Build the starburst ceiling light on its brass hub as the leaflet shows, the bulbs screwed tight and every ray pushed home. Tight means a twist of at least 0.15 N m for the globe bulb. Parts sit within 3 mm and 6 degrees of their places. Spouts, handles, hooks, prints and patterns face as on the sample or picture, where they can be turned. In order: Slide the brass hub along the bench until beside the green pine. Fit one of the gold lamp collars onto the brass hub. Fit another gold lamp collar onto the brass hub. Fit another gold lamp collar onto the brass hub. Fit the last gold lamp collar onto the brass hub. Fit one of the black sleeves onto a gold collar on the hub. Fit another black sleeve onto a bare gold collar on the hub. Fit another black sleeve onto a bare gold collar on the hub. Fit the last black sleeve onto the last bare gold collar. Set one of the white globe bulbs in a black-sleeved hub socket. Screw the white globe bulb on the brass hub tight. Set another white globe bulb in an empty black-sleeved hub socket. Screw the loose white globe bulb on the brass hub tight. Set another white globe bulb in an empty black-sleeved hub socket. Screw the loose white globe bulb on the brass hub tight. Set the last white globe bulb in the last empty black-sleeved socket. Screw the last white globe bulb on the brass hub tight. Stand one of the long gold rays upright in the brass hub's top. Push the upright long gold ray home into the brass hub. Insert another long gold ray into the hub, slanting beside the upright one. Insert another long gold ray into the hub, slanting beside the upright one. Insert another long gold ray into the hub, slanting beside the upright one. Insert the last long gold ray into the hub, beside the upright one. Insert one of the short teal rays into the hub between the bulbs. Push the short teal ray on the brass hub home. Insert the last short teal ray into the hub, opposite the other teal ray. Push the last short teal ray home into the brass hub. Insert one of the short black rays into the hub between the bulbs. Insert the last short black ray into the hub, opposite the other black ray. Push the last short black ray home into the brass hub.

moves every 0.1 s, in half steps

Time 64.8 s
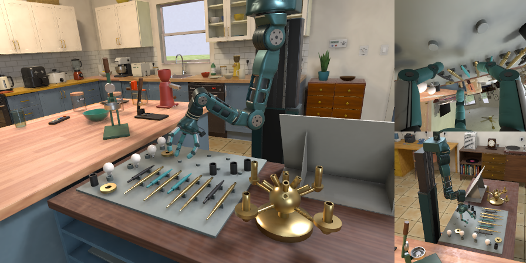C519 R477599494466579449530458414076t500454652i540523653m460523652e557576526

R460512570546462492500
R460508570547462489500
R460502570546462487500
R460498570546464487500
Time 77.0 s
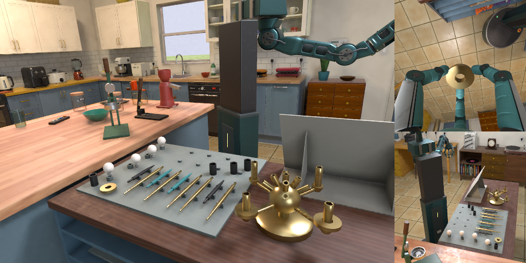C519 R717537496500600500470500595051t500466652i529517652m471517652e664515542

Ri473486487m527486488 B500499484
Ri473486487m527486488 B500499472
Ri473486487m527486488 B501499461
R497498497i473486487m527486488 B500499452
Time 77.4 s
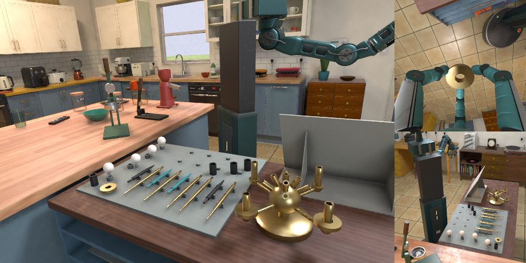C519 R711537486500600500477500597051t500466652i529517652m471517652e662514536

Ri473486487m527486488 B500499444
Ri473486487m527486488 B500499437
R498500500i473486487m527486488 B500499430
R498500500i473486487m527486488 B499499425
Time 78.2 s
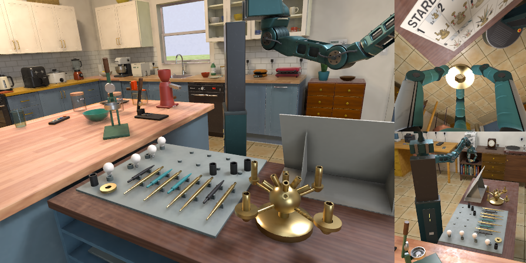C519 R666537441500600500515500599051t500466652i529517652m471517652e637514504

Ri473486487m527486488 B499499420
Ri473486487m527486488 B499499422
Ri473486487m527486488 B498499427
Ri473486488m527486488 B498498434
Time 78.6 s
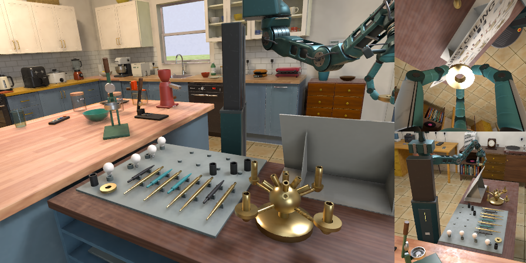C519 R628537422500600500541500591051t500466652i529517652m471517652e619514492

Ri473486488m527486488 B498498441
R501498502i473486487m527486488 B499498448
Ri473486487m527486488 B499498458
R504498500i473486487m527486488 B499498468
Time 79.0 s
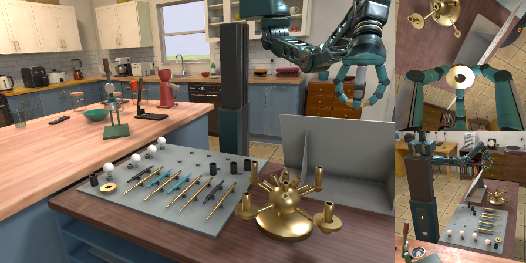C519 R603537416500600500555500584051t500466652i529517652m471517652e605514486

Ri473486488m527486488 B499498479
R504500503i473486488m527486488 B499498488
R504500502500498500500i473486487m527486488
Ri473486487m527486488
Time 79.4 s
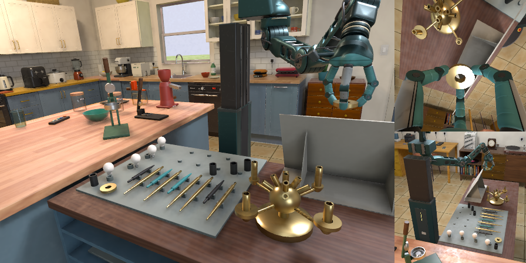C519 R597537415500600500558500582051t500466652i529517652m471517652e602514485

Ri473486488m527486488
Ri473486488m527486488
Ri473486488m527486488
Ri473486487m527486488
Ri473486487m527486488
Ri473486488m527486488
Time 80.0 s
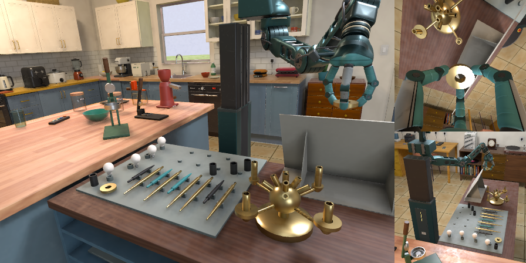C519 R597537415500600500557500582051t500466652i529517652m471517652e602514485

Ri473486488m527486488
Ri473486488m527486488
Ri472486487m527486488 B500500500 E498500
Ri472486487m527486488 E484500
Ri473486488m527486488 E459501
Ri473486488m527486488 E426502
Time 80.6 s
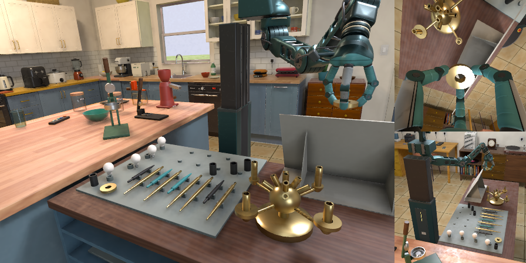C519 R597537415500600500557500582051t500466652i529517652m471517652e601514485

Ri473486488m527486488 E395503
Ri472486488m527486488 E368504
Ri472486488m527486488 E349504
Ri472486487m527486488 E339504
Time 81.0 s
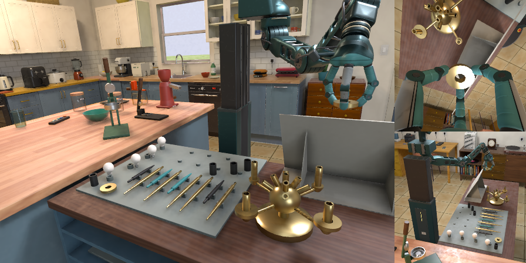C519 R597537415500600500557500582051t500466652i529517652m471517652e601514485

Ri472486487m527486488 E339504
Ri472486487m527486488 E349504
Ri472486487m527486488 E368503
Ri472486487m527486488 E395503
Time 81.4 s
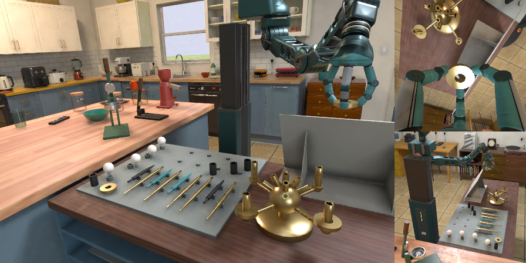C519 R597537415500600500557500582051t500466652i529517652m471517652e602514485

Ri472486487m527486488 E428502
Ri472486487m527486488
Ri472486487m527486488
Ri472486487m527486488
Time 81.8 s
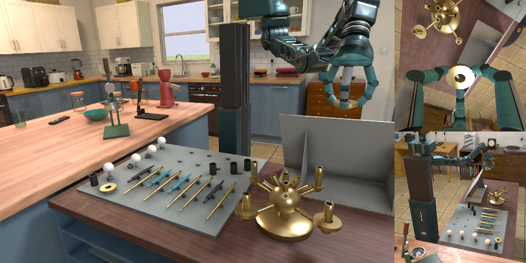C519 R597537415500600500557500582051t500466652i529517652m471517652e602514485

Ri472486487m527486488
Ri472486487m527486488
Ri472486487m527486488
Ri472486487m527486488
R497508499i472486487m527486488
R490526498500502500500i472486487m527486488
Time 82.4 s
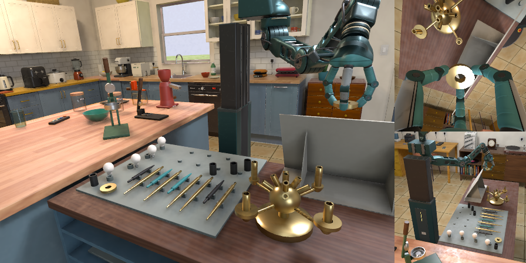C519 R597538415500600500557500582051t500466652i529517652m471517652e601515485

R481552498i472486487m527486488
R472574497500504500500i472486487m527486488
R466590498500506500500i472486487m527486488
R464598499500506500500i472486487m527486488
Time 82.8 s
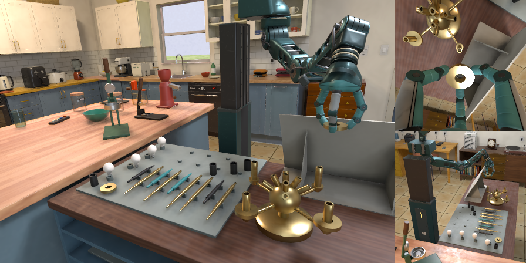C519 R591554415500600501560499580051t500466652i529517652m471517652e598523488

R465600500500506500500i472486487m527486488
R468594501i472486487m527486488
R475582503498504501500i472486487m527486488
R486562502i472486487m527486488
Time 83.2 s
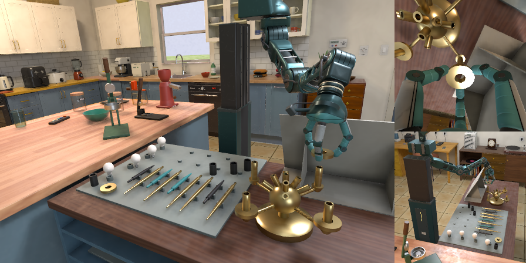C519 R585573415500600500563500578051t500466652i529517652m471517652e595532491

R495542502i472486487m527486488
Ri472486487m527486488
Ri472486487m527486488
Ri472486487m527486488
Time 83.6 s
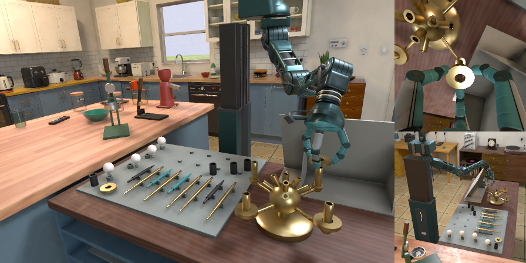C519 R584577415500600500563500578051t500466652i529517652m471517652e594535493

Ri472486487m527486488
Ri472486487m527486488
R500500500i472486487m527486488
R500506500i472486487m527486488
R501512502i472486487m527486488
R501516502499500498500i472486487m527486488
